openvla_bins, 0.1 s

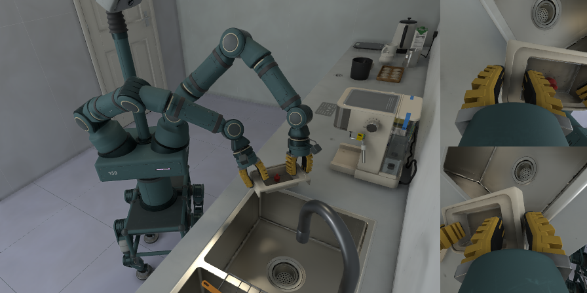R 126 117 1011, 44 89 13, -90 44 0, 32. L 279 84 1039, 7 95 31, -96 15 -22, 30. Camera 1550, -7 -83 -55

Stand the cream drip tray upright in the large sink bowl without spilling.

127 135 117 128 132 131 78 127 136 115 128 131 130 75
